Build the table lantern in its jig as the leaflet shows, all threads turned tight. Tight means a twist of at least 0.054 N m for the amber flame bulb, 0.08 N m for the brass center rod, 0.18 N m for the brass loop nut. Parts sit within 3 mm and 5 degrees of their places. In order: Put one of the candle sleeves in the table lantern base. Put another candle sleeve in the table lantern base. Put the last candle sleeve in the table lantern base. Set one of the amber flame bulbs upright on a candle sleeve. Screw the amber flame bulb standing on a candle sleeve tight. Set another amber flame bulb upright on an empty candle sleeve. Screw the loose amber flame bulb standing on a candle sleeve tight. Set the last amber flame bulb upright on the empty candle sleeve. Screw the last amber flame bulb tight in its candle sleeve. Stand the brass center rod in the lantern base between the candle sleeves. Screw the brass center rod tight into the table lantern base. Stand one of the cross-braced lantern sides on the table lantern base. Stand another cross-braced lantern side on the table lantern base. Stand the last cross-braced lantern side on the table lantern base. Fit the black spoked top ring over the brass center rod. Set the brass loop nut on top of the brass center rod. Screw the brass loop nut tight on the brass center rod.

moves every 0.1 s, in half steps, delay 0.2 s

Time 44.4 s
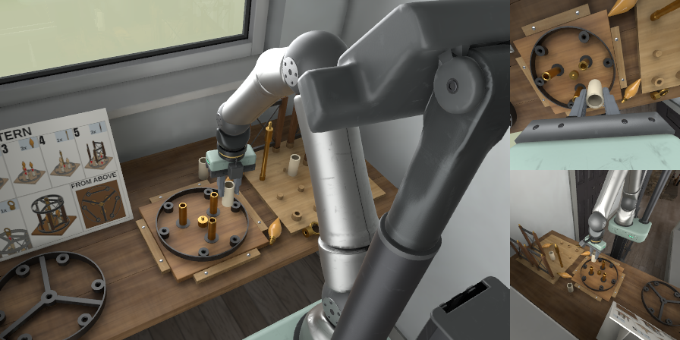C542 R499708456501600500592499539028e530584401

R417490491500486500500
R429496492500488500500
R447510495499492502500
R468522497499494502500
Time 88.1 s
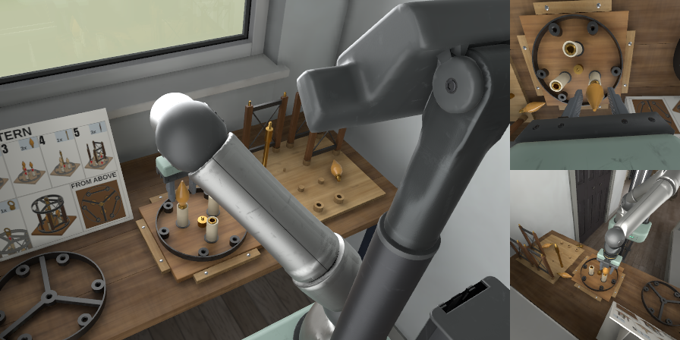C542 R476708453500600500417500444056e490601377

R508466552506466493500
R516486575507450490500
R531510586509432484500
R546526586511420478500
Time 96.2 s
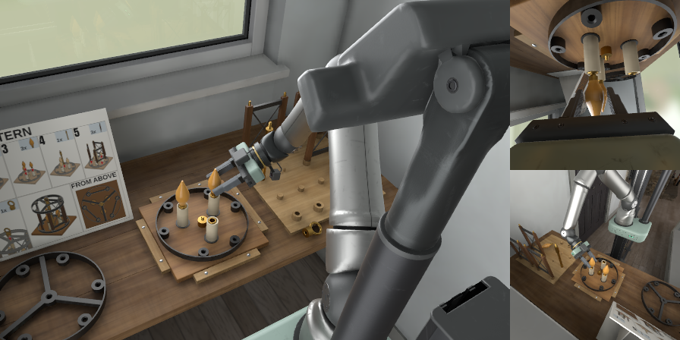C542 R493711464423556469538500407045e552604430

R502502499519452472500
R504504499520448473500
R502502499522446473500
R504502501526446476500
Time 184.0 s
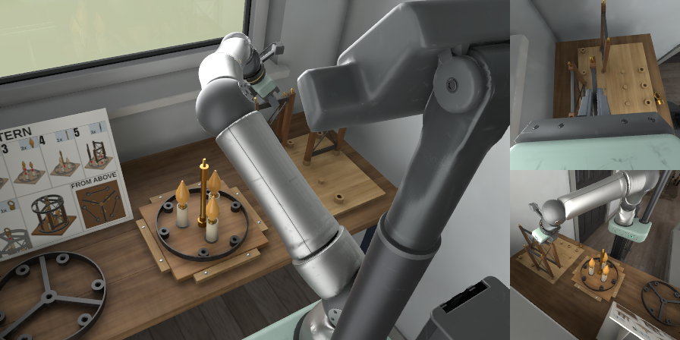C542 R528679512550582529552499414008e498611407

R421500435e465492440
R421502435498498499500e469496441
R421504435
R419502435500500500500
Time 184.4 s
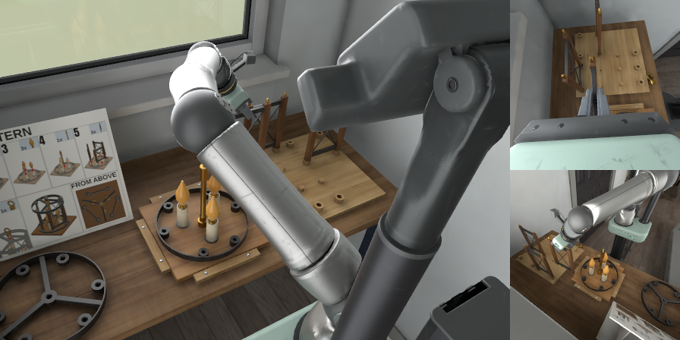C542 R511680498549582529552499415008e490610393

R420502437
R422502438
R426504441
R434508448
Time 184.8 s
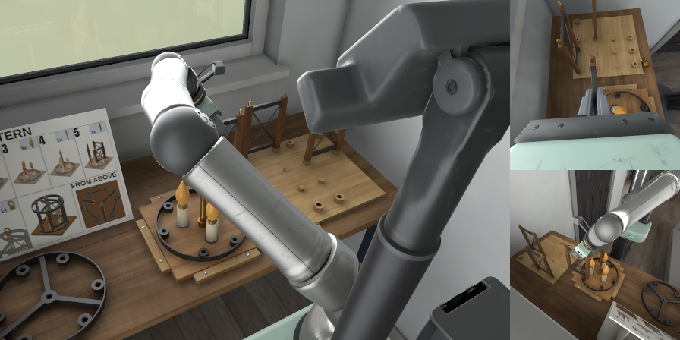C542 R493680484549582529552499415008e485610381

R444512457
R461520470
R476524481
R490518491
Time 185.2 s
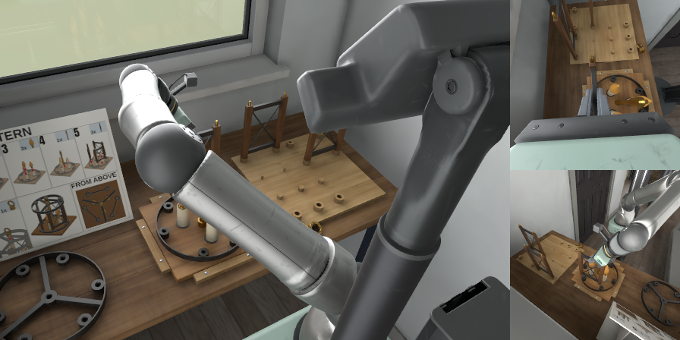C542 R481683474549582529552499415008e482612374

hold
hold
hold
R500502500
R500506500
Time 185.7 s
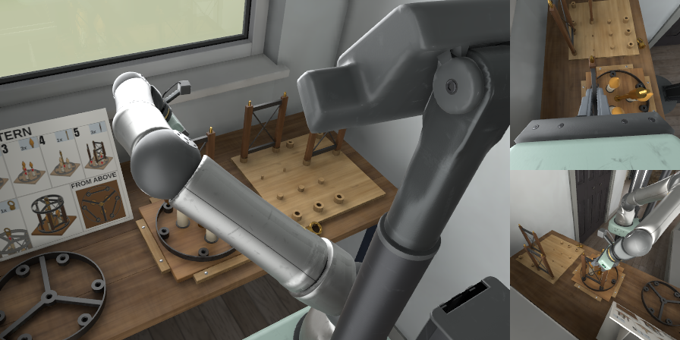C542 R480685473549582529552499415008e481613374

R498510499
R498512499
R500512500
R500512500
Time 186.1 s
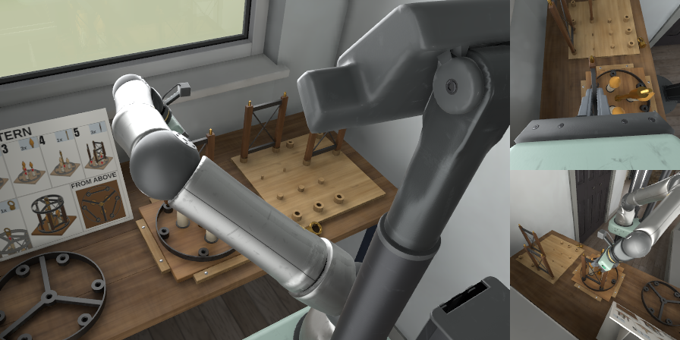C542 R479688473549582529552499415008e480614374

R500514500
R500514500
hold
hold
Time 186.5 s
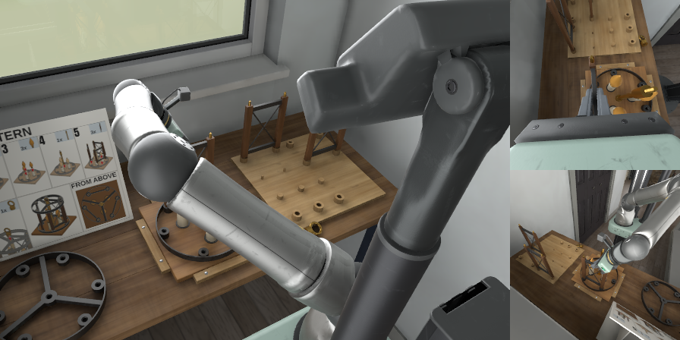C542 R479691473549582529552499415008e480615374

R500502500500500500516
hold
hold
hold
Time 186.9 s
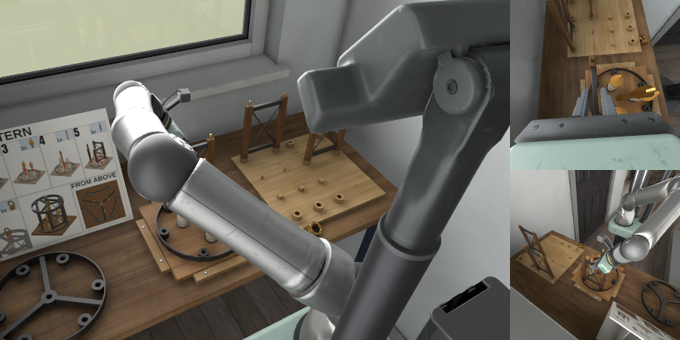C542 R479691473549582529552499415024e480615374

R500496500
R500476500
R502454501500500500506
R508446509498500501500
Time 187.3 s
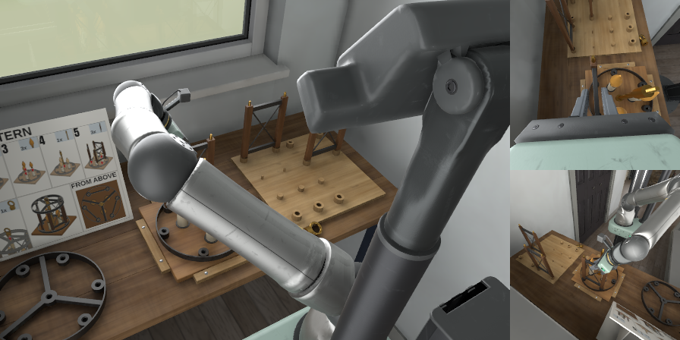C542 R480689473550582529552499415024e480614374

R519450520497500503500
R540462543496500507500
R557474560495500511500
R565486571492500514500e537482565
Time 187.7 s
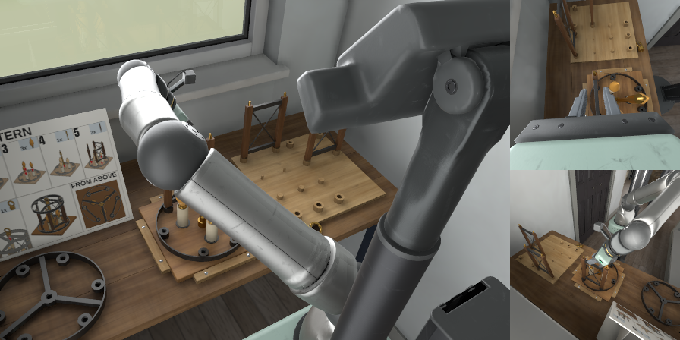C542 R484678478547584528552499415030e485609378

R563490570489500518500e540488572
R562494572491500518500
R564496573490500520500
R562500572488500519500
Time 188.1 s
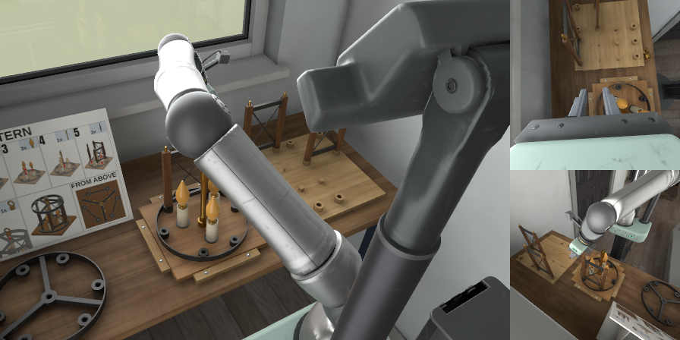C542 R498676493537591521552499415030e494606394

R562502574488500519500
R560504574490500520500
R560502572490500520500
R560502572491500518500
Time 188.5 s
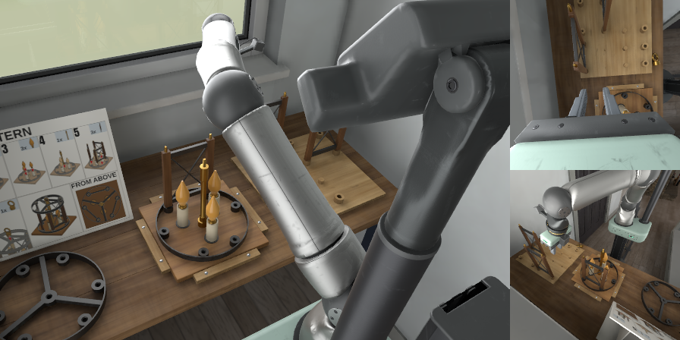C542 R511676510523597513552499415030e507608413

R557506569492500514500
R550510558494500513500
R542514550495500511500
R530520534496500507500
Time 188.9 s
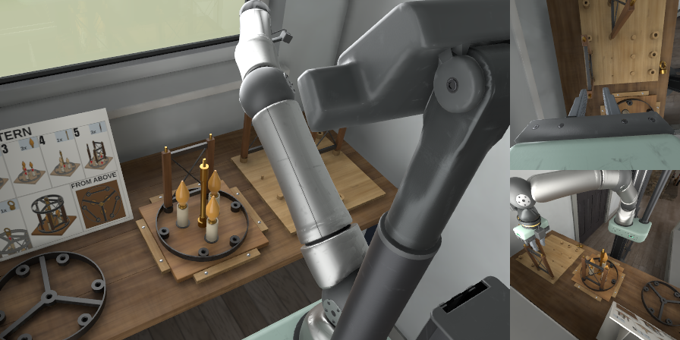C542 R524677524511599506552499415030e522617430

R517528520499500504500
R504518507
hold
R502500501
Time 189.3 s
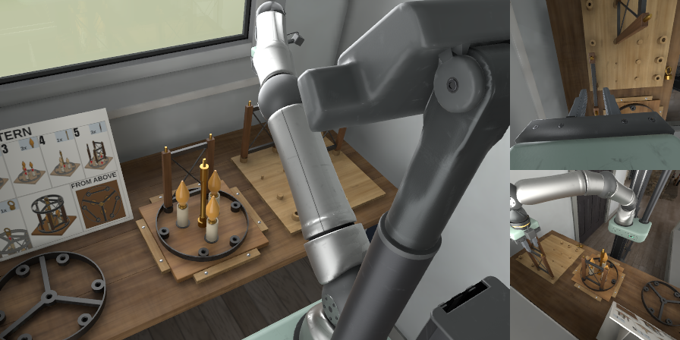C542 R528682529508600504552500415030e528623436

hold
hold
R500518500
R501536502
R501542502
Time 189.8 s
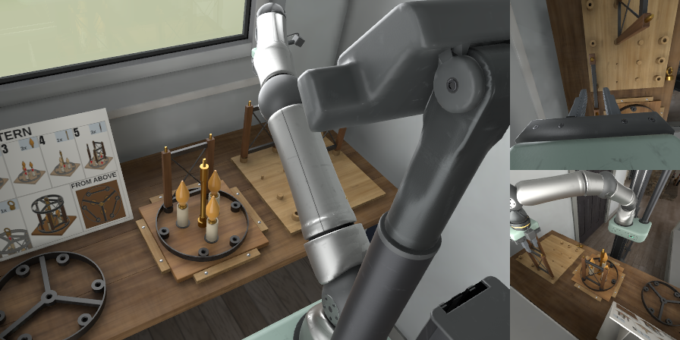C542 R528682529508600505552500415030e527623436

R502536501
R500526500
R500520500
hold
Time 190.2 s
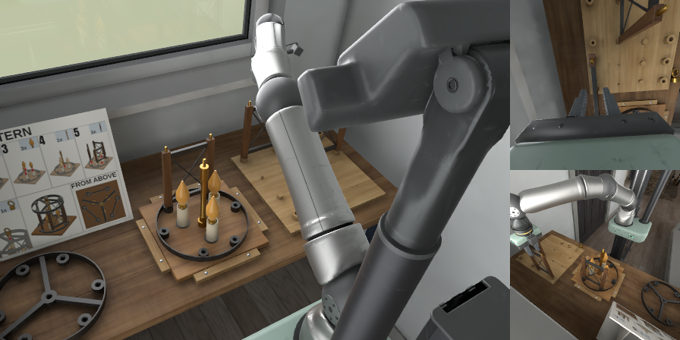C542 R528690530508600504552500415030e526625437

R500502500
R500500500498500499470
hold
hold
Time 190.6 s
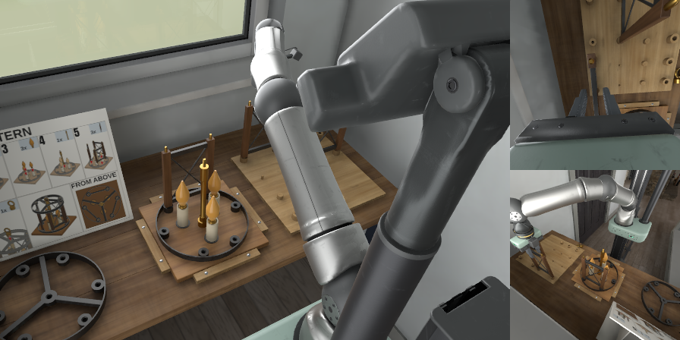C542 R528692530508600504552500415030e526626437

hold
hold
hold
R500474500
R497448495
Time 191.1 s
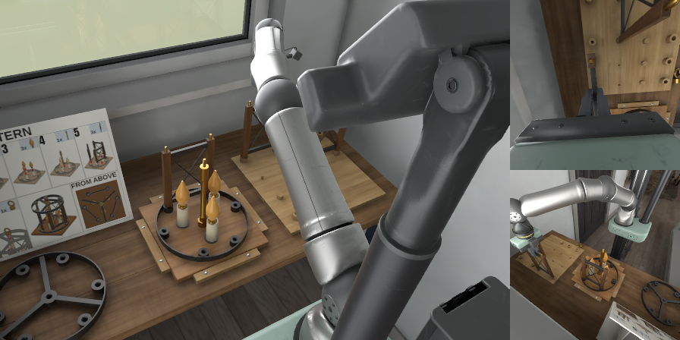C542 R528692530508600504552499415008e526626437

R488428476
R477424456e472440454
R467424441
R464430431
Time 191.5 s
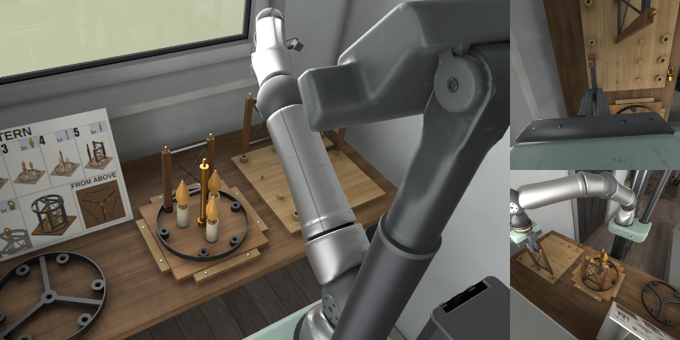C542 R527681526508600504552499415008e524618432

R462434429500496500500
R459436426499488502500
R459436428498470501500
R456434429496450501500
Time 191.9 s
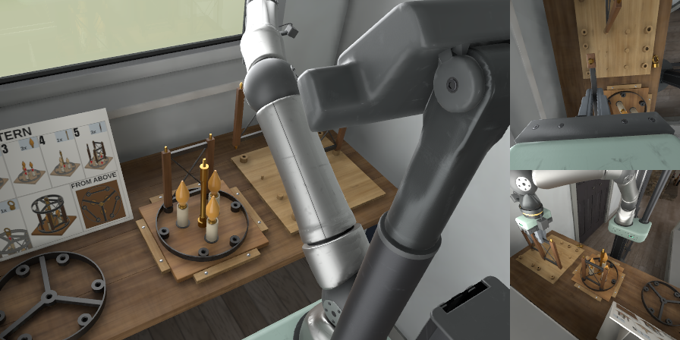C542 R519666511508600504555500416008e518602416

R454434430496438501500
R454436430496432501500
R452436430498426501500
R451436432498420501500
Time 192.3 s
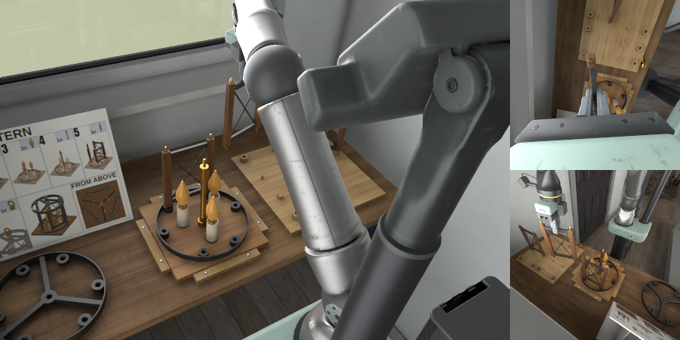C542 R509652496505600504582498443008e520589402

R450438429498418501500
R448446427499418502500e522466446
R449462418499418502500
R450478413499418502500
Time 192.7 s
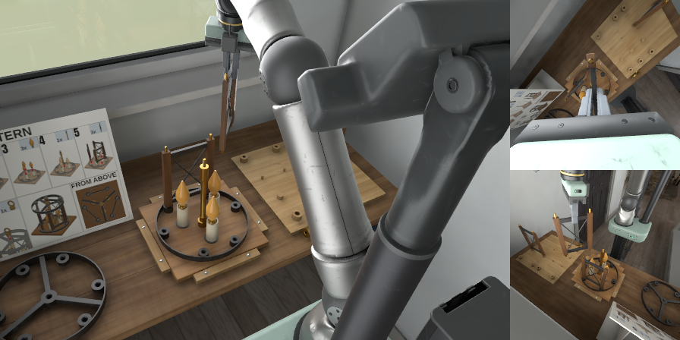C542 R498638480501600505600499501008e526580389

R455498410501420502500
R458518409501424502500
R464536408502432501500
R468550416504440501500
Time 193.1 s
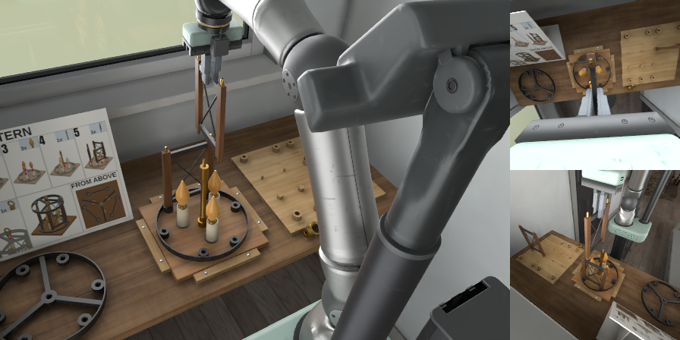C542 R488635461496600505581500559008e534574377

R474562424501454502500
R478574433500468500500
R482586449500484500500
R486594461
